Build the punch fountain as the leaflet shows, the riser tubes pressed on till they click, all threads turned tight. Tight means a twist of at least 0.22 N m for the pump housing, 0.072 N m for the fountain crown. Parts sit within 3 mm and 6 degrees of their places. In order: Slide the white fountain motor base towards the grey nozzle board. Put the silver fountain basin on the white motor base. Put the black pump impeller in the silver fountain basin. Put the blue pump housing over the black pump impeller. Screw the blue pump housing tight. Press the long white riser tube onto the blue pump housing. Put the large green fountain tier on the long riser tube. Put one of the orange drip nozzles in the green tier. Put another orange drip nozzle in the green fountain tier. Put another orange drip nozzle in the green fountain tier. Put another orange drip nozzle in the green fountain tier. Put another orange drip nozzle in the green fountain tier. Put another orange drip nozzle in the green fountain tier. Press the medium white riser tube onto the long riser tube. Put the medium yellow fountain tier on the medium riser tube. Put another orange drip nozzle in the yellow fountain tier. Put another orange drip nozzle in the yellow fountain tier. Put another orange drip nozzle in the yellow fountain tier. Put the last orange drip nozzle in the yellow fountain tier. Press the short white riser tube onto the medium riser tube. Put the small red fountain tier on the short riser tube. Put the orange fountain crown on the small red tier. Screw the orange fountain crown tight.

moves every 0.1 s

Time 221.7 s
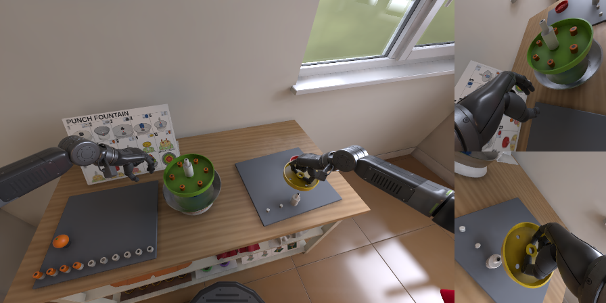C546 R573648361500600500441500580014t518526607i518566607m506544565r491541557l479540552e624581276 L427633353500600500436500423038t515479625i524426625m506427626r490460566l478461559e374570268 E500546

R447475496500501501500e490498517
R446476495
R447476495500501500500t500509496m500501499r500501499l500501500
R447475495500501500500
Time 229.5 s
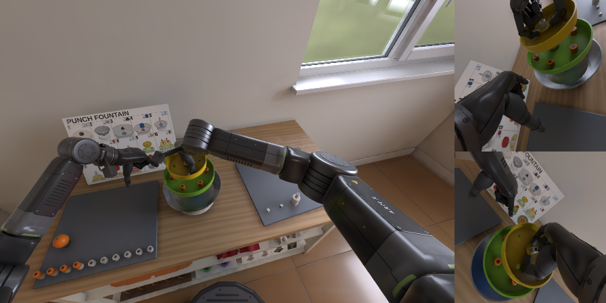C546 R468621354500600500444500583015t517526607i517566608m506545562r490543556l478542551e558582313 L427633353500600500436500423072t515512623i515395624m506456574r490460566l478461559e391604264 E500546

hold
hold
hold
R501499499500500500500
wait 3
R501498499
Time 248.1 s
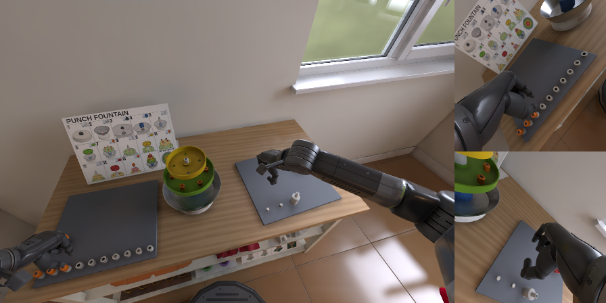C546 R538634353500600500465500594025t516519606i516575607m506544574r490541566l479539560e614586288 L385647286501600491490491401011t514472624i516436628m506456574r491460566l478461559e395595191 E500546

L472491451491489499500t501503500i499491499m500500501e529511481
L472491452491489499500i500499498e526510485
L471491452490489500500i500502499e521509490
L472492452490489499500t500499500e516506492
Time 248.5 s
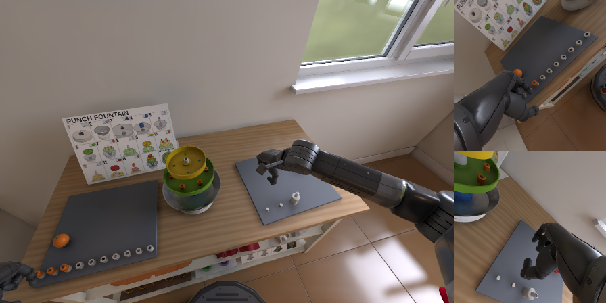C546 R538634353500600500465500594025t516519606i516575607m506544574r490541566l479539560e614586288 L373644265505598480506479402017t515475624i516430626m506456574r491460566l478461559e406599184 E500546

L472492453491489499500e512503494
L471491452491489499500e508501495
L471491452490489499500e503497495
L471491452490489499500e501499499
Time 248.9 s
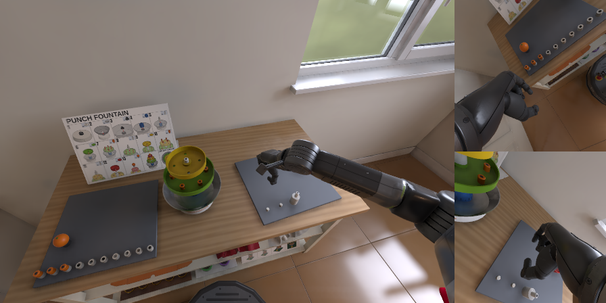C546 R538634353500600500465500594025t516519606i516575607m506544574r490541566l479539560e614586288 L361640244511594469521467408016t515475624i516430626m506456574r491460566l478461559e410600182 E500546

L472491453490489499500e498496498
L474492456491490499500t500499500
L476493460492491500500
L482494471494493500500
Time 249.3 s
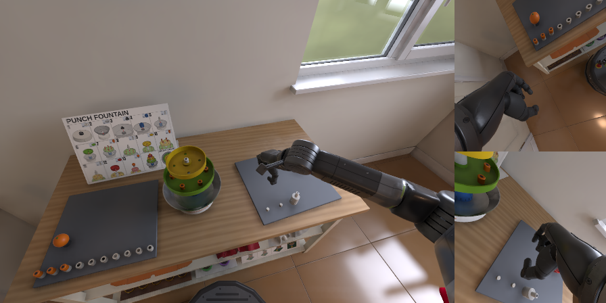C546 R538634353500600500465500594025t516519606i516575607m506544574r490541566l479539560e614586288 L350637224518590460534456417016t515474624i516430626m506456574r491460566l478461559e409596180 E500546

L489496482496496500500
L495497491497498500500
L498498497
hold
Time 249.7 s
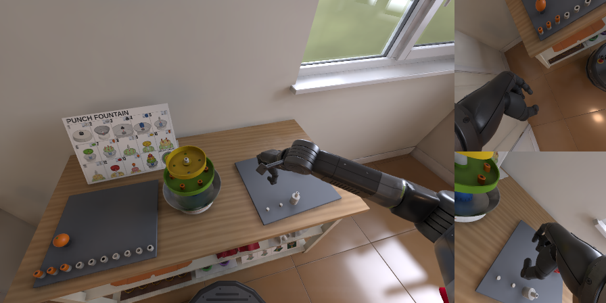C546 R538634353500600500465500594025t516519606i516575607m506544574r490541566l479539560e614586288 L347636219520588457537453420015t515474624i516430626m506456574r491460566l478461559e407594179 E500546

L501499501
hold
hold
L506502512503501501500
L511506525505503502500
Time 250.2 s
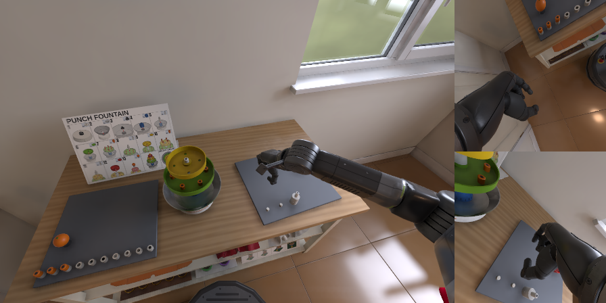C546 R538634353500600500465500594025t516519606i516575607m506544574r490541566l479539560e614586288 L347637221519589458537454419015t515474624i516430626m506456574r491460566l478461559e408595180 E500546

L516510537507505502500
L519512543509505502500
L521514547510506503500
L520514547510506503500
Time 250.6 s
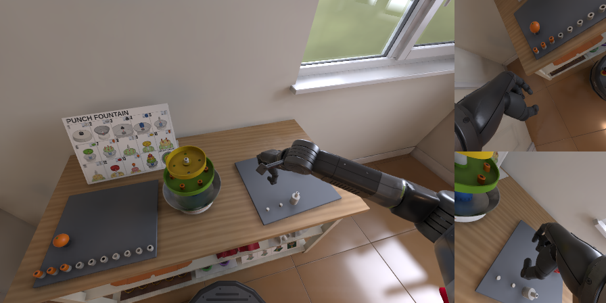C546 R538634353500600500465500594025t516519606i516575607m506544574r490541566l479539560e614586288 L354642238513594468532465412015t515474624i516430626m506456574r491460566l478461559e411602183 E500546

L520514546510506503500
L521514547510506503500
L521515548510506503500
L521515548510506503500
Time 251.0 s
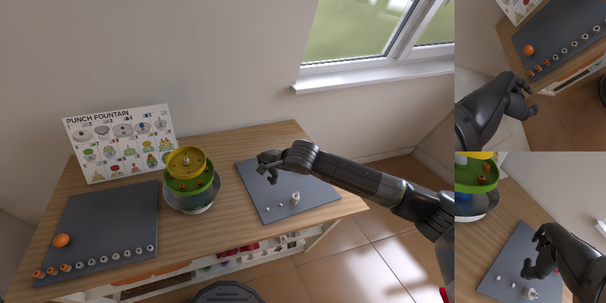C546 R538634353500600500465500594025t516519606i516575607m506544574r490541566l479539560e614586288 L362649258507598480525479405015t515474624i516430626m506456574r491460566l478461559e415610190 E500546

L520514547510506503500e511520520
L520514546510506502500e511520521
L519513543509506502500
L516512538508505502500
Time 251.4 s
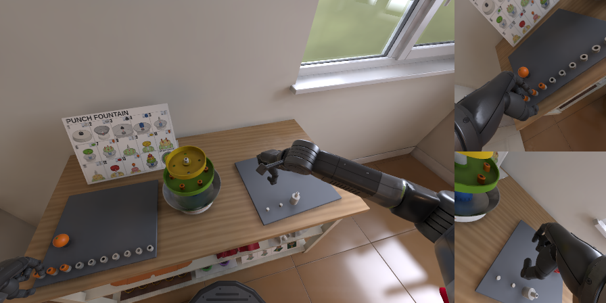C546 R538634353500600500465500594025t516519606i516575607m506544574r490541566l479539560e614586288 L370655277502600493516493402015t515474624i516430626m506456574r491460566l478461559e418618198 E500546

L512509529506504502500
L508505518504502502500
L505502509503501501500
hold
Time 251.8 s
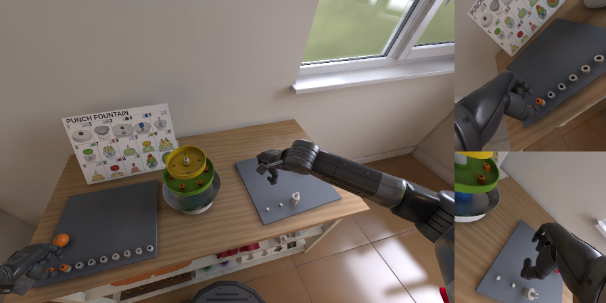C546 R538634353500600500465500594025t516519606i516575607m506544574r490541566l479539560e614586288 L373658286500600500513500401015t515474624i516430626m506456574r491460566l478461559e420621201 E500546

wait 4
L500500500
hold
hold
hold
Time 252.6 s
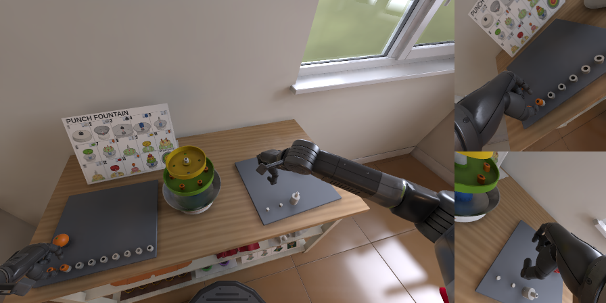C546 R538634353500600500465500594025t516519606i516575607m506544574r490541566l479539560e614586288 L373658286500600501513501401015t515474624i516430626m506456574r491460566l478461559e420621201 E500546

L500509500
L501518500499500500500
L501519501
L501513501t500498500i499503500
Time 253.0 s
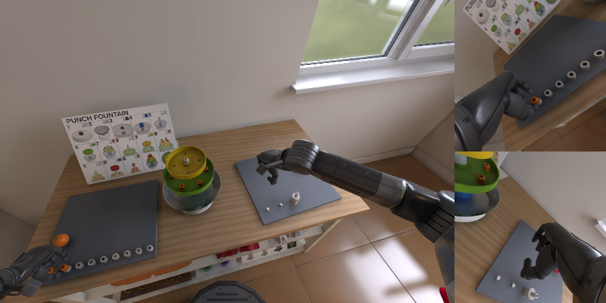C546 R538634353500600500465500594025t516519606i516575607m506544574r490541566l479539560e614586288 L373664286500600500513500401015t515474624i516430626m506456574r491460566l478461559e422621202 E500546

L500507500t500496500i500506500
L500503500t500496500
Lt500496500i501506500
Lt500496500i501506500
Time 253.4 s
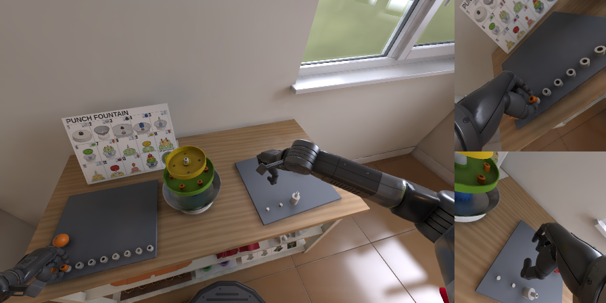C546 R538634353500600500465500594025t516519606i516575607m506544574r490541566l479539560e614586288 L373666286500600500513500401008t515470624i516436626m506456574r491460566l478461559e422622202 E500546

Lt500496500i500506500
Lt500496500i500501499
Lt500498499i500505498
Lt500494498i501510497m500500498r499500498l501500499
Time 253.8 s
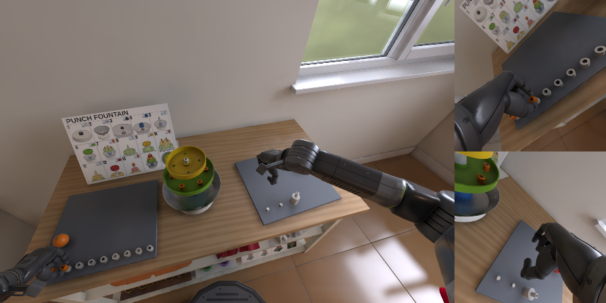C546 R538634353500600500465500594025t516519606i516575607m506544574r490541566l479539560e614586288 L373666286500600500513500401005t515467625i516438626m506456575r491460566l478461559e422622202 E500546

Lt501492497i502512497m500500497r500500497l501500497
Lm500500497
Lm500500497r500500497l501500497
Lm500500497r500500497l501499497
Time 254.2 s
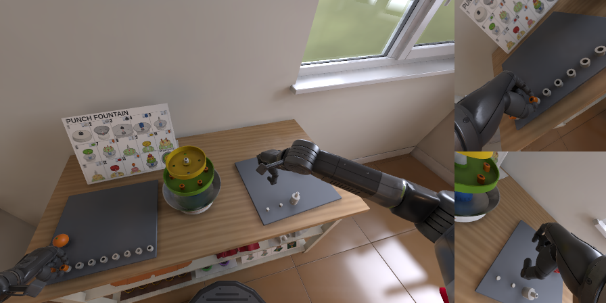C546 R538634353500600500465500594025t516519606i516575607m506544574r490541566l479539560e614586288 L373666286500600500513500401004t515467624i516440626m506456571r490460563l479461556e422622202 E500546

Lm500500497
L501498500m500500497r500500497l500500498
L501489500m500500497r500500497l500500498
L501479501
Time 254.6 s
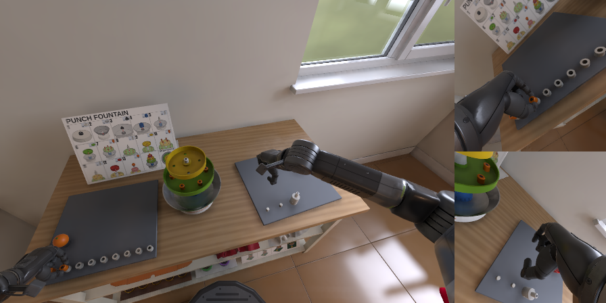C546 R538634353500600500465500594025t516519606i516575607m506544574r490541566l479539560e614586288 L373665286500600500513500401004t515467624i516440626m507456567r491460559l479460553e422622202 E500546

L506471507m500500497r499499498l500499498e495499503
L513469514
L523469525
L530473533m500499498r500499499l500499499
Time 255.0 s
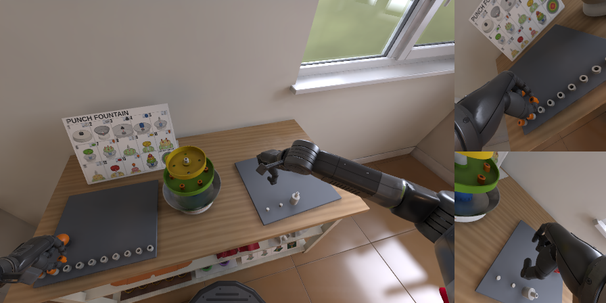C546 R538634353500600500465500594025t516519606i516575607m506544574r490541566l479539560e614586288 L379653291500600500513500401004t515468624i516441626m507456565r490459558l479459552e420622205 E500546

L533474537
L534474537
L534474535500500499500r500499499
L534473535e496508537
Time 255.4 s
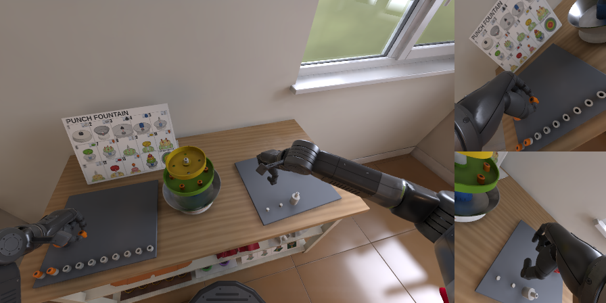C546 R538634353500600500465500594025t516519606i516575607m506544574r490541566l479539560e613586288 L392642306500600500513500401005t515468624i516441626m507455563r490458557l478459551e417625216 E500546

L536473534e497508540
L536474532e498506541
L537474531
L538473531
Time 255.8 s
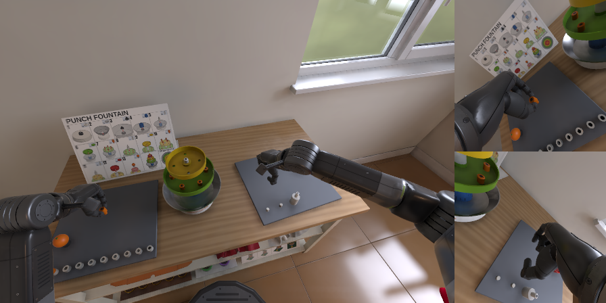C546 R538634353500600500465501594025t516519606i516575607m506544574r490541566l479539560e613586288 L408631320500600500513500401005t515468624i516441626m507455563r490458556l478459551e416628234 E500546

L538474529
L539474528
L541473527
L541473527
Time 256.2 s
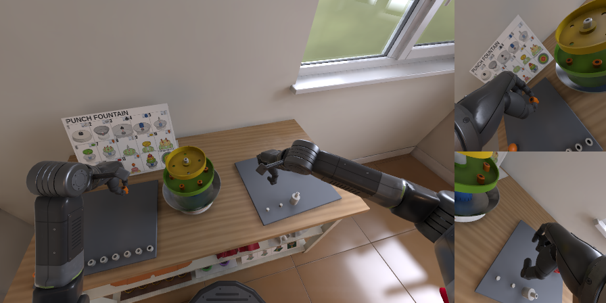C546 R538634353500600500465501594025t516519606i516575607m506544574r490541566l479539560e613586288 L424620332500600500513500401005t515468624i516441626m507455563r490458556l478459551e418626254 E500546

L541473526
L541474525
L542475525
L543477524
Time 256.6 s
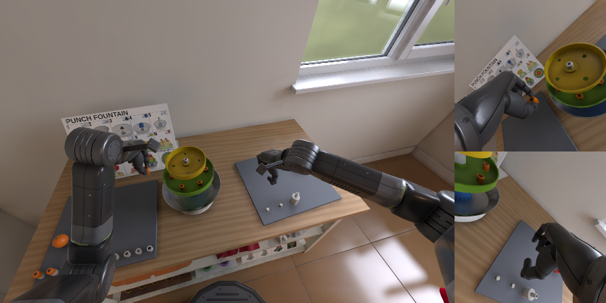C546 R538634352500600500465501594025t516519606i516575607m506544574r490541566l479539560e613586287 L441610343500600499513499401005t515468624i516441626m507455563r490458556l478459551e426621274 E500546

L546481522e516483536
L548486520e507480531
L548492519501500499500e506480527
L548497518e506481524
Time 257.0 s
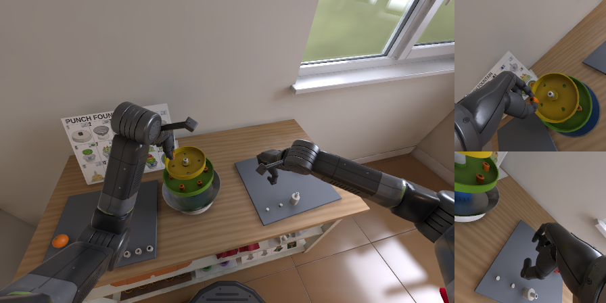C546 R538634352500600500465501594025t516519606i516575607m506544574r490541566l479539560e613586287 L461604352500600500513500401005t515468624i516441626m507455563r490458556l478459551e431613288 E500546

L545507514e503484518
L538514511e501489512
L523518506e500497503
L509516502
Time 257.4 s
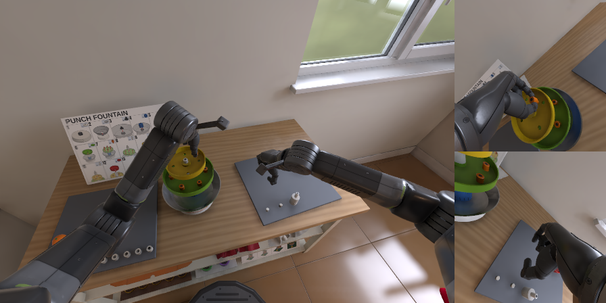C546 R538634352500600499465501594025t516519606i516575607m506544574r490541566l479539560e613586287 L477609358500600500513500401005t515468624i516441626m507455563r490458556l478459551e432608293 E500546

L501510499
hold
hold
hold
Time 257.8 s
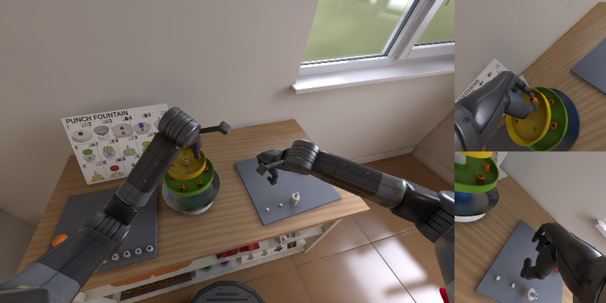C546 R538634352500600499465501594025t516519606i516575607m506544574r490541566l479539560e613586287 L478612358501600500513500401005t515468624i516441626m507455563r490458556l478459551e432610292 E500546

hold
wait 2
L498499498
hold
hold
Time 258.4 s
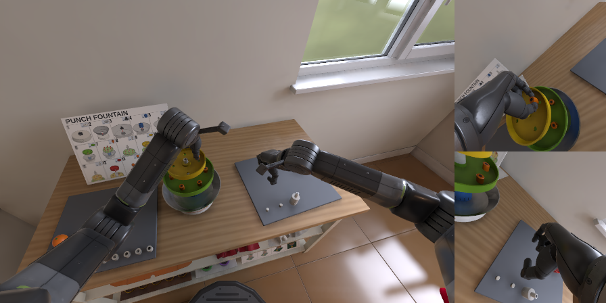C546 R538634352500600499465501594025t516519606i516575607m506544574r490541566l479539560e613586287 L477612357501600500513500401005t515468624i516441626m507455563r490458556l478459551e431610292 E500546

hold
L500500499
hold
L501501498
L501502498
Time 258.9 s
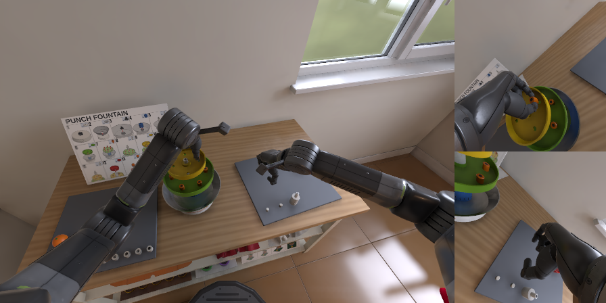C546 R538634352500600499465501594025t516519606i516575607m506544574r490541566l479539560e613586287 L478612357501600500513500401005t515468624i516441626m507455563r490458556l478459551e431610292 E500546

L501503498
L500503499
L500504499
L500505499
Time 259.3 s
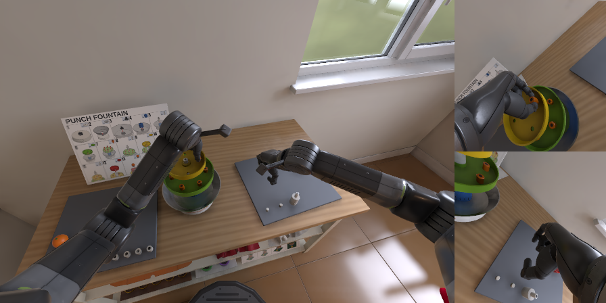C546 R538634352500600499465501594025t516519606i516575607m506544574r490541566l479539560e613586287 L478614357501600500513500401005t515468624i516441626m507455563r490458556l478459551e432611291 E500546

L499505499
L499505499t502491498i500509497r500499499
L499503499
hold
